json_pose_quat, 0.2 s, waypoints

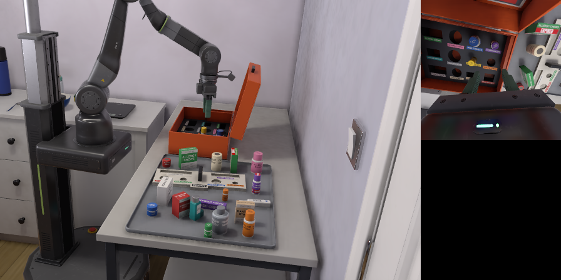R 497 85 1002, 0 1 -100, 35 -93 -1, 50. Camera 800 -1411 1511, -17 91 -38, 98 21 6
{"arm": {"position": [0.497, 0.085, 1.002], "rotation": [0.003, -0.984, -0.180, -0.002], "gripper": 0.050}}

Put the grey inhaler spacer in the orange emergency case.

{"arm": {"position": [0.513, 0.033, 1.011], "rotation": [0.001, -0.984, -0.180, -0.002]}}
